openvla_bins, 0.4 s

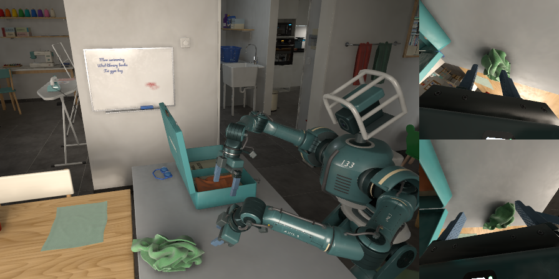R 55 172 1118, -19 95 26, 48 31 -82, 110. L 26 304 959, -43 53 73, -31 67 -67, 49. Base. Camera 1550, 0 -93 -36

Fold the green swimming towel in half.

128 128 128 128 128 128 255 110 136 143 163 116 127 82 128 128 128
